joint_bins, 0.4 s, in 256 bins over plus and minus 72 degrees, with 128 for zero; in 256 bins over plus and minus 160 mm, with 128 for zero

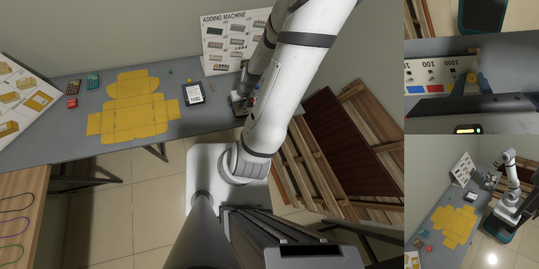R joints 9 23 139 0 18 159, 394 -52 52, -1 0 -100, -22 98 0, 31. Torso joints 491. Base. Camera -21 149 696, 36 -1 -93, -1 -100 0

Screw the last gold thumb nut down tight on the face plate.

128 128 128 127 127 94 71 128 128 128 128
